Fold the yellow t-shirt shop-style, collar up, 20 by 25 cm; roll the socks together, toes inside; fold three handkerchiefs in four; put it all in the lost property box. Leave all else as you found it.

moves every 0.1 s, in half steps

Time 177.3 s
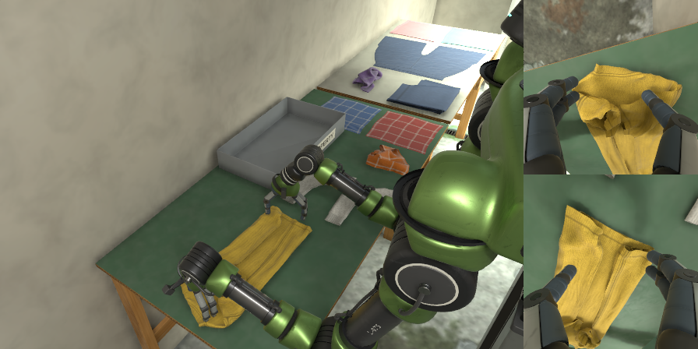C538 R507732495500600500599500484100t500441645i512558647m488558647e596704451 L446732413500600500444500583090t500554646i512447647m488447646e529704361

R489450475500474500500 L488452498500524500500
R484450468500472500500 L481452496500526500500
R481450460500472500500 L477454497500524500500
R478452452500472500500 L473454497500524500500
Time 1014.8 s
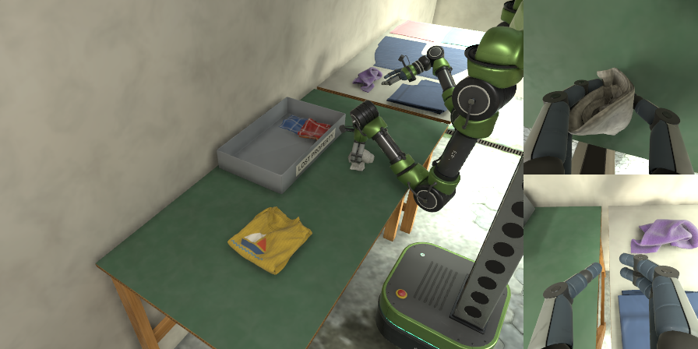C538 R638720703434557549555492583025t500479646i512521646m488521647e697717610 L581734571494600498535504594025t500522645i512481646m488479647e628721500

B501493500
B501495500
hold
B500499500
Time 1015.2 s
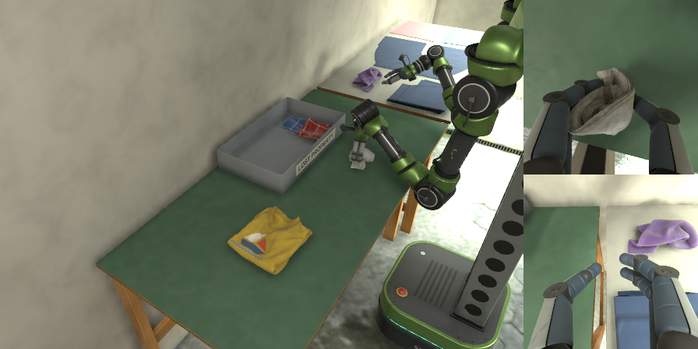C538 R639720705434557549555492583025t500479646i512521646m488521647e698717612 L581735573494600498535504594025t500522645i512481646m488479647e630721503

B500498500
B500496500
B500493500
B500492500
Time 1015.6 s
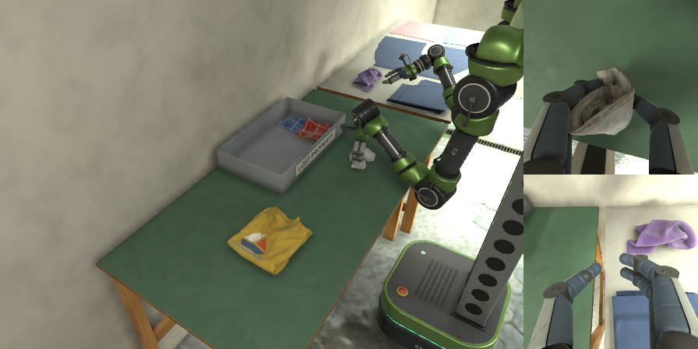C538 R640720706434557549555492583025t500479646i512521646m488521647e699717613 L582735574494600498535504594025t500522645i512481646m488479647e630721504

B500492500
hold
hold
hold
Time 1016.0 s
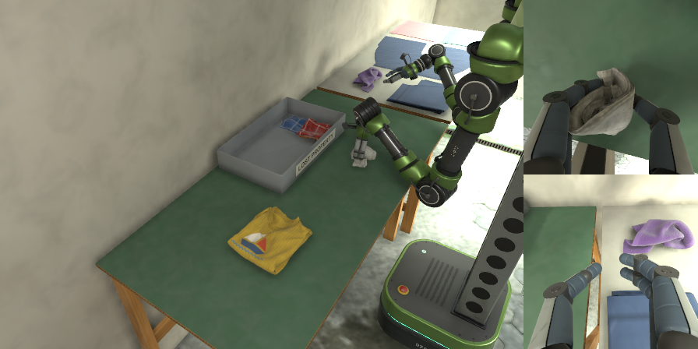C538 R641720707434557549555492583025t500479646i512521646m488521647e700717615 L584734576494600498535504594025t500522645i512481646m488479647e632721505

hold
hold
hold
hold
